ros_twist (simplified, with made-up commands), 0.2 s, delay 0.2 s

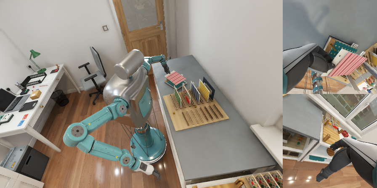R 323 -467 163, 0 0 -100, 100 0 0, 96, tips 15 -12 123, 21 106 124, 4 106 125. L 176 603 99, 58 -81 -5, 3 -5 100, 0, tips 16 -40 124, 21 -52 126, 7 -52 124. Base. Camera 549 -661 1076, -40 61 -68, 91 37 -20

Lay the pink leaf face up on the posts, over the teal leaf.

right_twist: {linear: {x: 0.000, y: 0.000, z: 0.000}, angular: {x: 0.00, y: 0.00, z: 0.00}}
right_gripper: {position: 0.096}
right_thumb: {thumb_x: 0.000, thumb_y: 0.000, thumb_z: 0.000}
right_index: {index_x: 0.000, index_y: 0.000, index_z: 0.000}
right_middle: {middle_x: 0.000, middle_y: 0.000, middle_z: 0.000}
left_twist: {linear: {x: -0.003, y: -0.001, z: -0.004}, angular: {x: 0.00, y: 0.00, z: 0.00}}
left_gripper: {position: 0.000}
left_thumb: {thumb_x: 0.000, thumb_y: 0.000, thumb_z: 0.000}
left_index: {index_x: 0.000, index_y: 0.000, index_z: 0.000}
left_middle: {middle_x: 0.000, middle_y: 0.000, middle_z: 0.000}
cmd_vel: {linear: {x: 0.000, y: 0.000}, angular: {z: 0.00}}
